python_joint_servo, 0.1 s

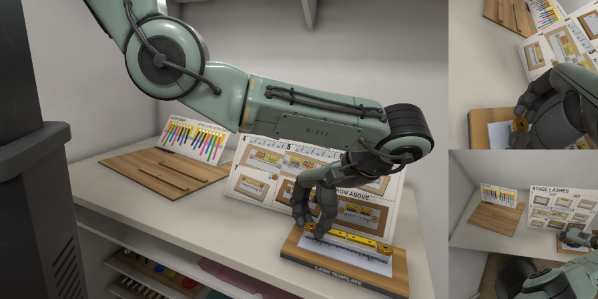R joints 97 27 54 35 -97 -115, 134 -490 56, 2 0 -100, 96 29 2, 23, tips 20 35 149, 30 78 150, 8 77 150, -13 48 80. Torso joints 826. Base. Camera -353 -258 384, 94 -8 -32, -8 -100 3
arm.servo_j([1.685, 0.470, 0.940, 0.607, -1.687, -1.999])
arm.gripper.move(0.023)
arm.move_thumb(0.020, 0.035, 0.149)
arm.move_index(0.030, 0.078, 0.150)
arm.move_middle(0.008, 0.077, 0.150)
arm.move_ring(-0.013, 0.048, 0.080)
torso.move(0.826)
base.move(0.000, 0.000, 0.000)

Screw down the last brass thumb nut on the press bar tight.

arm.gripper.move(0.016)
arm.move_thumb(0.020, 0.039, 0.149)
arm.move_index(0.030, 0.074, 0.150)
arm.move_middle(0.008, 0.072, 0.150)
arm.move_ring(-0.013, 0.049, 0.080)
